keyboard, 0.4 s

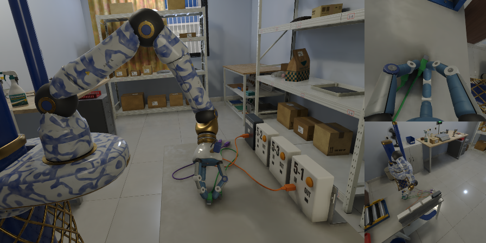R 42 409 536, -9 73 -68, -97 10 24, 9, tips 0 -20 146, 9 5 146, -1 6 141. Base. Camera 1224, -2 32 95, 100 8 0

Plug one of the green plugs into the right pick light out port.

> r26 s1 x9 thumb 0 -4 2 index 4 2 4 middle -3 2 2
